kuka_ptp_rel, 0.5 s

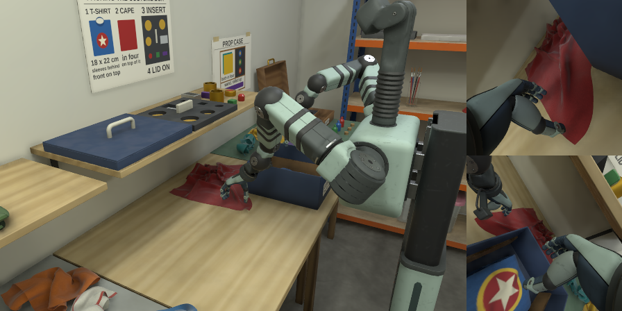R joints 149 54 44 132 52 4 -33, 445 -217 192, 0 0 -100, 97 26 0, 65, tips 13 1 104, 18 78 105, 3 78 105, -11 79 102. L joints 121 -13 39 99 42 13 19, 512 -17 36, 1 0 -100, -100 0 -1, 64, tips 13 -1 104, 18 -77 106, 4 -78 105, -11 -78 103. Torso joints 689. Base. Camera -39 1008 693, 44 -81 -39, -88 -48 0

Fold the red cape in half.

R: PTP_REL {A1 0.27, A2 0.11, A3 0.05, A4 0.04, A5 0.16, A6 -0.24, A7 0.01}
R: GRIP(65.1)
L: PTP_REL {A1 -3.01, A2 0.48, A3 0.42, A4 -1.99, A5 0.77, A6 0.91, A7 -1.59}
L: GRIP(64.3)
SET_torso({t1 -1.3})
